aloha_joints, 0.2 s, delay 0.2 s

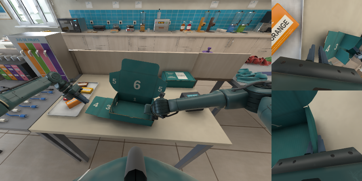R joints 84 34 -110 115 -137 69 -75, 468 -99 24, 51 4 -86, -14 -98 -12, 9. L joints 67 55 -72 68 110 -78 0, 530 320 60, 2 -54 -84, -12 -84 53, 13. Torso joints 364. Base. Head 0 40. Camera 114 0 502, 77 0 -64, 0 -100 0
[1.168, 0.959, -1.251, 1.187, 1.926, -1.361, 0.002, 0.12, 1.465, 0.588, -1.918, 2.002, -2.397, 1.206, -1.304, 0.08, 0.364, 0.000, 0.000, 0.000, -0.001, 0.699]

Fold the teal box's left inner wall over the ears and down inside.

[1.130, 0.941, -1.254, 1.240, 1.902, -1.301, 0.050, 0.12, 1.450, 0.607, -1.921, 2.013, -2.442, 1.180, -1.281, 0.00, 0.364, 0.000, 0.000, 0.000, -0.001, 0.701]
